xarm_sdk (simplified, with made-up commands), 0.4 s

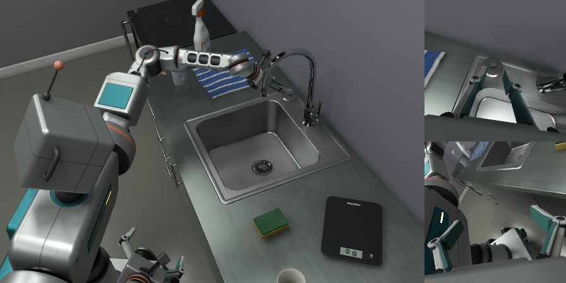R 358 -61 1037, -5 87 -48, 84 -22 -49, 144. L 699 719 984, 60 38 -71, 53 -85 0, 38. Camera 684 -621 1994, -16 70 -69, 99 12 -11
right.set_servo_cartesian([358.3, -61.4, 1036.6, -134.7, -46.7, 39.0])
right.set_gripper_position(849)
left.set_servo_cartesian([699.4, 718.7, 984.5, -180.0, -44.9, 32.3])
left.set_gripper_position(224)

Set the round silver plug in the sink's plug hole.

right.set_servo_cartesian([358.3, -61.6, 1036.6, -134.7, -46.7, 39.0])
right.set_gripper_position(850)
left.set_servo_cartesian([712.0, 731.9, 978.4, -179.9, -45.1, 32.0])
